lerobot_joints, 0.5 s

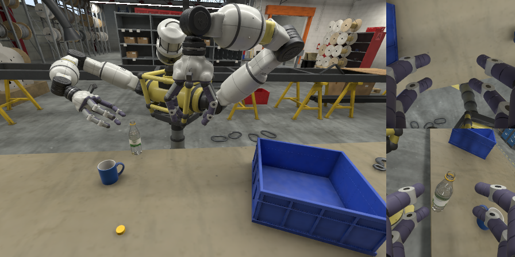R joints 127 42 -122 109 -3 52 164, 540 -34 222, -30 82 -48, 81 49 32, 105, tips 29 -67 235, 29 64 235, -29 64 235, -29 -64 235. L joints -5 136 31 106 -40 93 -32, 498 456 349, 0 0 -100, 41 -91 0, 98, tips 29 68 235, 29 -56 235, -29 -56 235, -29 56 235. Torso joints 438. Camera 1066 813 631, -76 -47 -45, -54 84 3
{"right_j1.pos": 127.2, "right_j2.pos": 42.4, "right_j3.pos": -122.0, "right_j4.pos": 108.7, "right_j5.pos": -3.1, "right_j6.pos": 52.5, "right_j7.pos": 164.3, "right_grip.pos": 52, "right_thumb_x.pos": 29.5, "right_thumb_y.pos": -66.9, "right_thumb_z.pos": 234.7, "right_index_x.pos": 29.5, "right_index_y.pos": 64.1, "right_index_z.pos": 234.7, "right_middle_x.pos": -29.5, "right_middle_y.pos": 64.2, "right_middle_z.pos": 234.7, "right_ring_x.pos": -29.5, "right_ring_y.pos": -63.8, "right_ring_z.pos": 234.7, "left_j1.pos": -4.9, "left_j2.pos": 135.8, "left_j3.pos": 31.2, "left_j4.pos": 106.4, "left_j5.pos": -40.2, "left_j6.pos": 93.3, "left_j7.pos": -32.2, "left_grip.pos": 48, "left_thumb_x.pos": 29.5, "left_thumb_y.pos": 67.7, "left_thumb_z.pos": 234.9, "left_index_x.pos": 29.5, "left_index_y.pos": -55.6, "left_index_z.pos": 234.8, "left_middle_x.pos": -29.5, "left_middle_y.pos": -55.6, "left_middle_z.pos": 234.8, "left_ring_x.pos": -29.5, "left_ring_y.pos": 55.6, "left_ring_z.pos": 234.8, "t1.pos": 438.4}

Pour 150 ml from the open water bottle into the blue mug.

{"right_j1.pos": 112.1, "right_j2.pos": 47.9, "right_j3.pos": -121.1, "right_j4.pos": 110.4, "right_j5.pos": 9.9, "right_j6.pos": 51.6, "right_j7.pos": 163.6, "right_grip.pos": 49, "right_thumb_x.pos": 29.5, "right_thumb_y.pos": -62.6, "right_thumb_z.pos": 234.7, "right_index_x.pos": 29.5, "right_index_y.pos": 63.2, "right_index_z.pos": 234.2, "right_middle_x.pos": -29.5, "right_middle_y.pos": 63.2, "right_middle_z.pos": 234.2, "right_ring_x.pos": -29.5, "right_ring_y.pos": -63.1, "right_ring_z.pos": 234.2, "left_j1.pos": -5.0, "left_j2.pos": 135.9, "left_j3.pos": 31.2, "left_j4.pos": 106.3, "left_j5.pos": -40.2, "left_j6.pos": 93.3, "left_j7.pos": -32.3, "left_grip.pos": 29, "left_thumb_x.pos": 29.5, "left_thumb_y.pos": 44.2, "left_thumb_z.pos": 224.7, "left_index_x.pos": 29.5, "left_index_y.pos": -38.7, "left_index_z.pos": 214.4, "left_middle_x.pos": -29.5, "left_middle_y.pos": -38.7, "left_middle_z.pos": 214.4, "left_ring_x.pos": -29.5, "left_ring_y.pos": 38.7, "left_ring_z.pos": 214.3, "t1.pos": 438.5}
